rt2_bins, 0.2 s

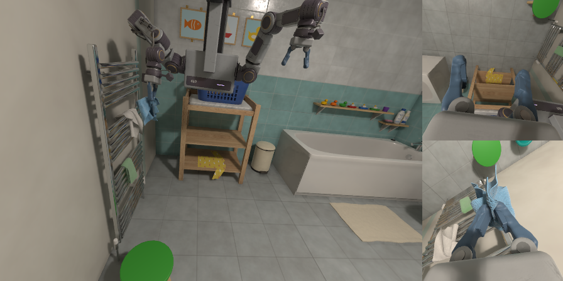R 407 -204 1116, 24 -1 -97, 97 -5 24, 2. L 353 369 1323, 0 0 -100, 0 -100 0, 72. Base. Camera 1164 125 1303, -91 -6 -41, -11 99 12

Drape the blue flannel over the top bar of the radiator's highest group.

0 130 128 165 127 122 128 255 128 128 128 128 128 128 0 128 128 128
